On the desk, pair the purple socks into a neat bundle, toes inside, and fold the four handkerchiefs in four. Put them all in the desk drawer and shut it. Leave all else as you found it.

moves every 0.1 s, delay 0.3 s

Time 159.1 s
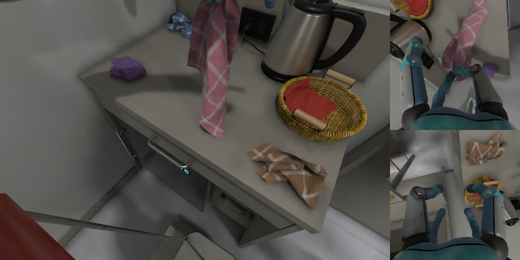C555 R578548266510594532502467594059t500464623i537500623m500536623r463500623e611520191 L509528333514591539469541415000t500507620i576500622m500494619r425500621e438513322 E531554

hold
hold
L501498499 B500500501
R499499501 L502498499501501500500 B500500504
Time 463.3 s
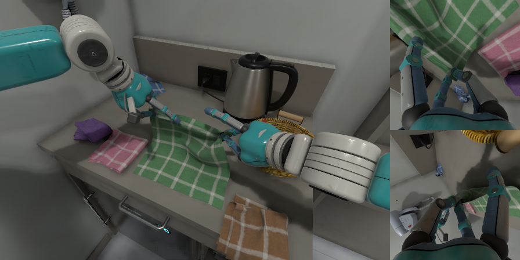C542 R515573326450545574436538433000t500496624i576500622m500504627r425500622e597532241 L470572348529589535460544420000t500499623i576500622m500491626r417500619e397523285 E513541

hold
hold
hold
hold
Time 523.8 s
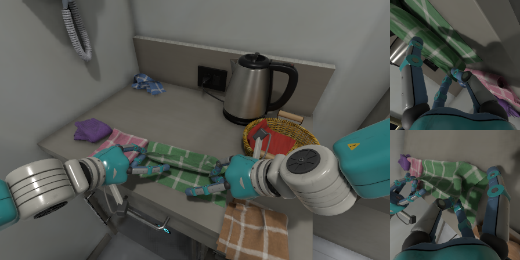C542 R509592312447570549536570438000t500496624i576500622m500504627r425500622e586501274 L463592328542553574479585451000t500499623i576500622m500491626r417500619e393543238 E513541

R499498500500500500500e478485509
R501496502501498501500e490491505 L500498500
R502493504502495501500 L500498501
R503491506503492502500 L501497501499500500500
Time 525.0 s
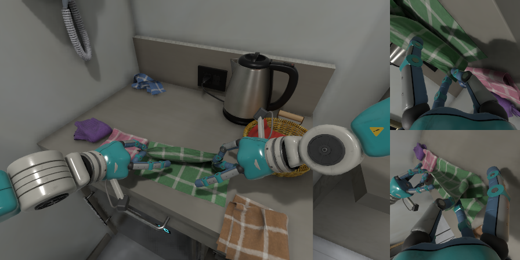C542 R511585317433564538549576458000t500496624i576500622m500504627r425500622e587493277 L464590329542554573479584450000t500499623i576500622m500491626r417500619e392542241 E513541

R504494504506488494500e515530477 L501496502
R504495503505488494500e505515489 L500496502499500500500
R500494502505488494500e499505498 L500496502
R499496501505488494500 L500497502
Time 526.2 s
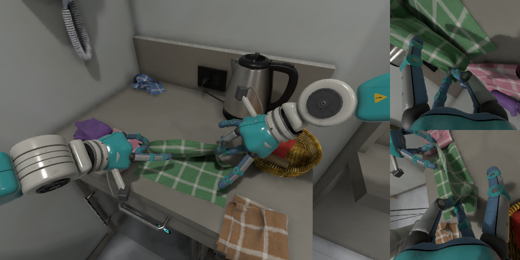C542 R513580320437575520577563511000t500496624i576500622m500504627r425500622e596504269 L465587332541557571478582447000t500499623i576500622m500491626r417500619e390540247 E513541

R499497500507490492500 L500496502
R499498499506490493500 L501496501499500500500
R500498499507491493500 L501496501
R500499499507491492500 L501496502499500501500
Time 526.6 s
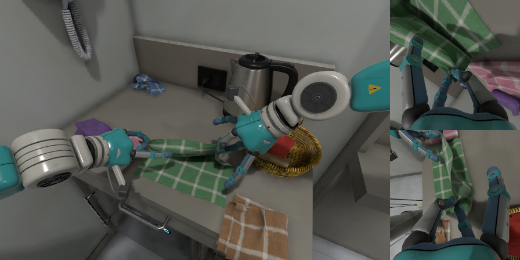C542 R513580320442580519581551530000t500496624i576500622m500504627r425500622e593500272 L465586333541558570477581446000t500499623i576500622m500491626r417500619e390539249 E513541

R499498500507491492500 L501496502
R499498499507491492500 L500496502499500500500
R499498499507491492500 L500496501498500500500
R499498499507491492500 L501496501
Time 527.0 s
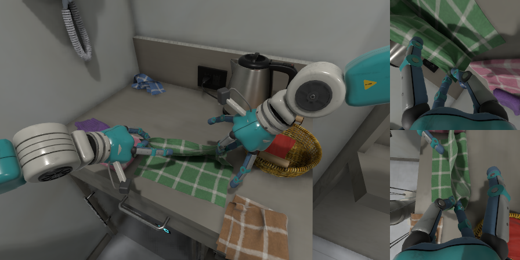C542 R513580320449584519580538546000t500496624i576500622m500504627r425500622e591496275 L466585334540560569477580445000t500499623i576500622m500491626r417500619e389539251 E513541

R500499498507491492500 L501496502499500501500
R500499498507491492500 L501496502498500501500
R499499498507490491500 L501496501
R499498499507490491500 L501496501499500501500
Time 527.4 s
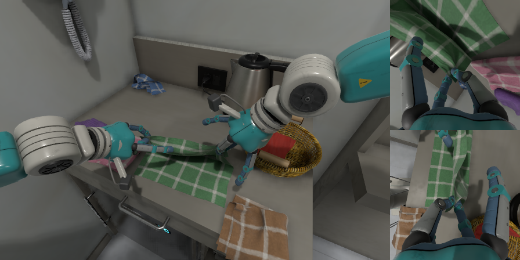C542 R513580320457587522576523561000t500496624i576500622m500504627r425500622e588492277 L466584335540561568476579443000t500499623i576500622m500491626r417500619e389538253 E513541

R499498499507491492500 L500497502499500501500
R500499498507493491500 L500497502498500501500
R500499498507493490500 L501497501498500501500
R499499498506493489500 L501496501498500501500
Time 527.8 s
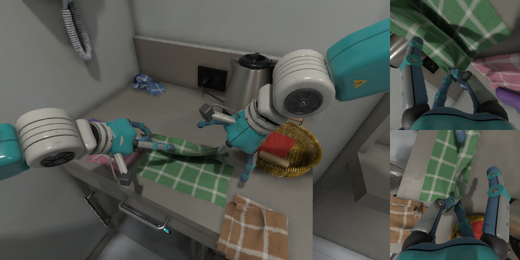C542 R513580320464590526568506573000t500496624i576500622m500504627r425500622e585489279 L466582336539563567475577441000t500499623i576500622m500491626r417500619e389537255 E513541

R499499498506494489500 L501497501
R500499498507494489500 L501497501498500500500
R500500498507493489500 L500497500498500501500
R500500497507493490500 L500497500498500501500
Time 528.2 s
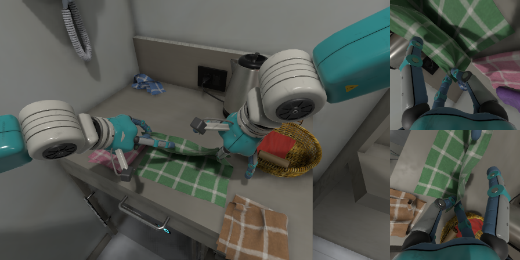C542 R513580320475592532559488580000t500496624i576500622m500504627r425500622e581487280 L467581337539566565474575439000t500499623i576500622m500491626r417500619e389536258 E513541

R500499497506494490500 L500498500498500501500
R500500498506496488500 L500499500498500501500
R499500498507499488500e478498503 L499499500498500501500
R499501497507500488500 L499499499
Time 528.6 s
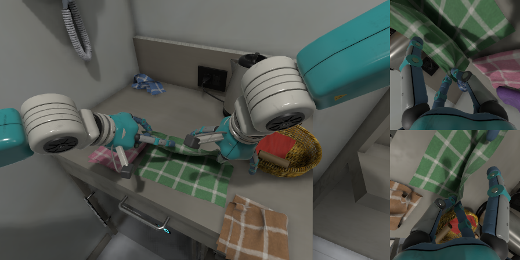C542 R513580319485591539549473583000t500496624i576500622m500504627r425500622e576486281 L467581337538568563474573437000t500499623i576500622m500491626r417500619e389535260 E513541

R499501497506501488500 L500499498499500500500
R500501496506502488500 L500500498
R500500497506501489500 L500500498
R499500498504501492500 L499501498
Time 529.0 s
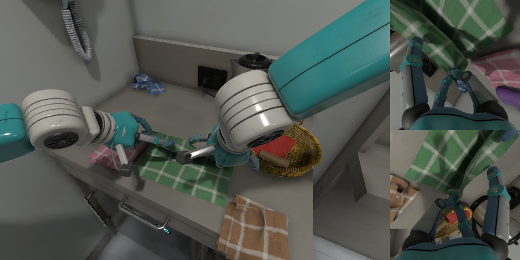C542 R514581319502587548539455580000t500496624i576500622m500504627r425500622e568485282 L467581337537570561473571435000t500498623i576500622m500491626r417500619e389534261 E513541

R500499498503501495500
R500499498502500497500
hold
L500499499
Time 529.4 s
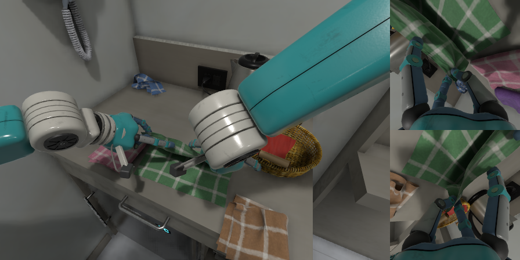C542 R514581318515582555533444576000t500496624i576500622m500504627r425500622e560487282 L466582336537570561473571435000t500498623i576500622m500491626r417500619e389535261 E513541

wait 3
R500501498 L500501498501500500500
R499505497501500499500 L499504496503500499500
R498508495502500499500 L498506494505500498500
R498509493502500499500 L497507493506500498500
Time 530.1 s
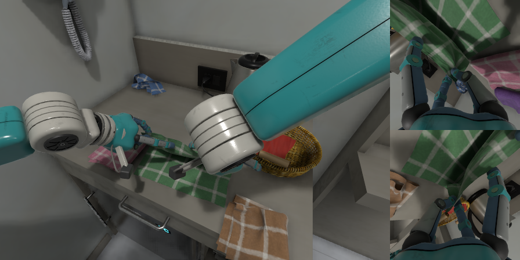C542 R514581318516581556532442575000t500496624i576500622m500504627r425500622e558487282 L466582336537570561473571435000t500498623i576500622m500491626r417500619e389535260 E513541

R498510493503500499500 L497509491506500497500
R498511492503500499500 L497509490507501497500
R497511490503500498500 L496509489506500498500
R497510490503500498500 L496509489505500498500
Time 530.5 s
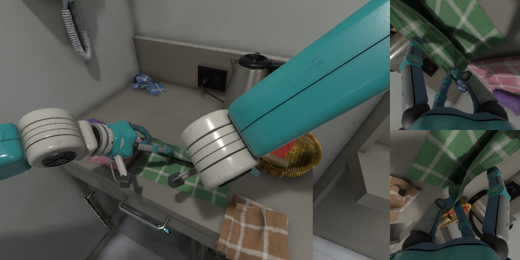C542 R513584316517580557531440574000t500496624i576500622m500504627r425500622e556490281 L466585334539566565474575439000t500499623i576500622m500491626r417500619e389537255 E513541

R497509490503500499500 L496507490505500498500
R498508491503500499500 L497506491505500498500
R497506491502500499500 L498505492504500498500
R498503494502500499500 L498503494
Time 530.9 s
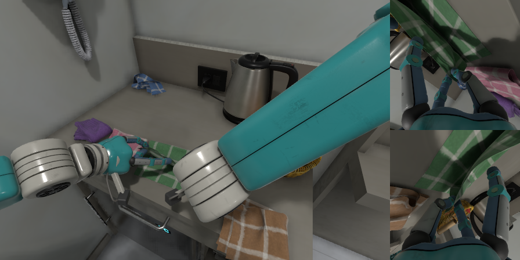C542 R512590312519577561530436571000t500496624i576500622m500504627r425500622e553496279 L464590330541558570477581446000t500499623i576500622m500491626r417500619e390540245 E513541

R499501497 L499501497501500499500
L499499499
hold
hold
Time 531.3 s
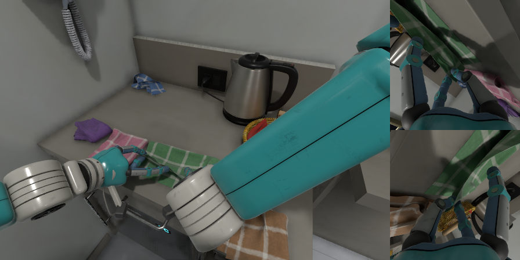C542 R511592309520574564529433569000t500496624i576500622m500504627r425500622e551499277 L463592327543553573479584451000t500499623i576500622m500491626r417500619e392542238 E513541

hold
R500499498499500500500
R499499497
R498499496498500501500 L500499499
R498499495497500502500 L499499498
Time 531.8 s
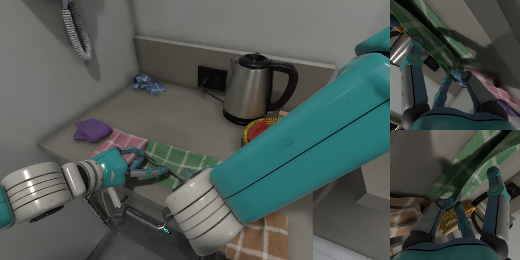C542 R511593309520574564529433568000t500496624i576500622m500504627r425500622e550500277 L463592327543553573479585451000t500499623i576500622m500491626r417500619e392542237 E513541

R499499495
R498499495498500501500 L499499498
R498499495498500501500 L499499498500500501500
R499499497498500501500 L500499498
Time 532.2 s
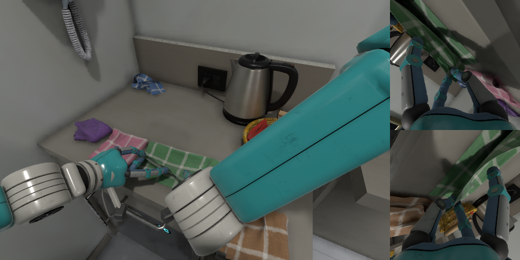C542 R510593307518577562530436571000t500496624i576500622m500504627r425500622e551499277 L463592326543553573479585451000t500499623i576500622m500491626r417500619e392542237 E513541

hold
hold
hold
hold
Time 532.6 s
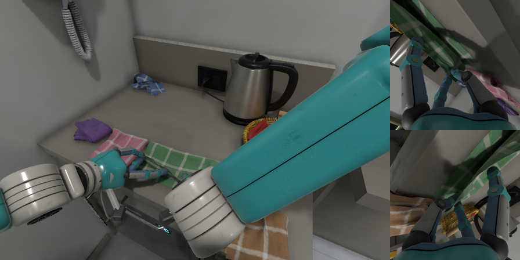C542 R510593306517578560531438572000t500496624i576500622m500504627r425500622e552499277 L463592326542553573479585451000t500499623i576500622m500491626r417500619e392542237 E513541

Rm500467478r499500499 Lt500486491m500527482r497500498
Rt500513491i505500497m500476485r494500497 Lt500493494i505500497m500520487r496500498
Rt500500496i514500492m500495494r486500492 Lt500506499i514500492m500505494r491500493
Rt500490499i514500491m500510497r481500488 Lt500515501i515500491m500495497r493500495
Rt500489499i511500493m500515497r484500489 Lt500516501m500493498r489500491
Rt500489501i510500492m500514496 Lt500514500i510500492m500492499
Rt500495500m500508499 Lt500505500m500495501r496500496
